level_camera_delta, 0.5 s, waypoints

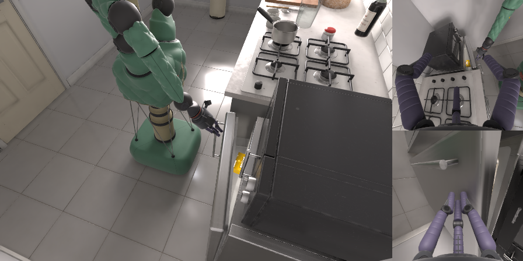R 94 802 619, 63 77 -5, 75 -60 28, 13. L 195 239 975, -10 41 -91, -99 0 11, 102. Camera 1613, -1 79 62, 100 1 0

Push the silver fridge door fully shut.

R569498486499500499501 L500500500500500500500
